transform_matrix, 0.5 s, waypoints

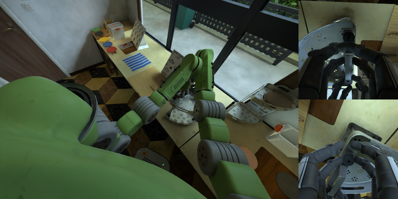R 653 -19 317, 0 0 -100, 0 -100 0, 12, tips 18 -16 144, 18 12 143, -18 19 146, -18 -18 146. L 541 29 337, 0 0 -100, 47 88 0, 0, tips 18 5 142, 18 -5 141, -18 -12 146, -18 14 146. Base. Camera 97 31 902, 47 24 -85, 45 -89 0
right matrix: 1.000 -0.001 -0.003 0.653 -0.001 -1.000 -0.005 -0.019 -0.003 0.005 -1.000 0.317; gripper: 0.012; thumb: 0.018 -0.016 0.144; index: 0.018 0.012 0.143; middle: -0.018 0.019 0.146; ring: -0.018 -0.018 0.146
left matrix: -0.880 0.475 0.001 0.541 0.475 0.880 -0.004 0.029 -0.003 -0.003 -1.000 0.337; gripper: 0.000; thumb: 0.018 0.005 0.142; index: 0.018 -0.005 0.141; middle: -0.018 -0.012 0.146; ring: -0.018 0.014 0.146
base: 0.000 0.000 0.000

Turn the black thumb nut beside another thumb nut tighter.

right matrix: 1.000 -0.004 -0.004 0.653 -0.004 -1.000 -0.005 -0.019 -0.004 0.005 -1.000 0.317; gripper: 0.032; thumb: 0.018 -0.024 0.146; index: 0.018 0.024 0.147; middle: -0.018 0.024 0.146; ring: -0.018 -0.023 0.147
left matrix: -0.880 0.475 0.002 0.541 0.475 0.880 -0.004 0.029 -0.003 -0.003 -1.000 0.337; thumb: 0.018 0.004 0.141; index: 0.018 -0.003 0.140; middle: -0.018 0.005 0.139; ring: -0.018 -0.003 0.139
